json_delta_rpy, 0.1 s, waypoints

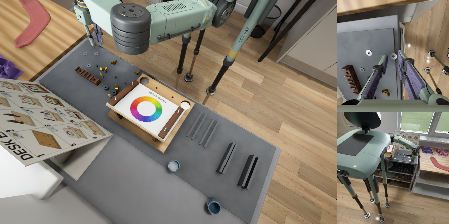R 501 -425 817, 22 2 -97, -97 4 -22, 24. Base. Camera 804 170 1375, -34 -18 -92, -57 82 5

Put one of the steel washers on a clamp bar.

{"arm": {"position": {"x": 0.8, "y": -0.2, "z": -3.2}, "rotation": {"roll": -1.4, "pitch": 0.9, "yaw": 3.7}}, "base": {"forward": 0.5, "left": 0.1, "turn_left": 0.0}}
